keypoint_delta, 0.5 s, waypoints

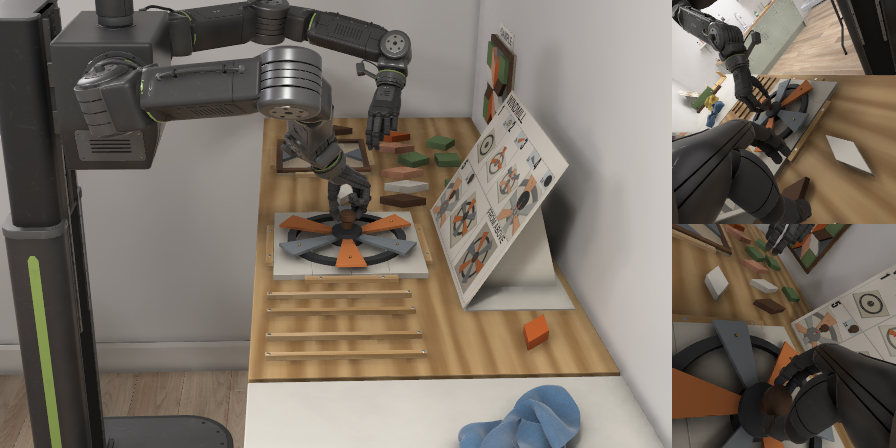R 28 718 1660, 0 100 -1, 80 1 60, 31, tips 12 17 105, 20 61 106, 5 61 105, -8 34 55, -18 33 50. L 96 664 1928, 0 100 -2, 28 2 96, 49, tips 13 -9 104, 20 -70 105, 6 -70 105, -9 -34 55, -18 -33 50. Base. Camera 787, 0 41 91, 100 -1 0

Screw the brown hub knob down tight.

R501500499509500530491499474t501513498i499491498m500493498r500500498l501500499 L500500501501501504499500495t500500500i500500500m500500500l500500500 B500501500
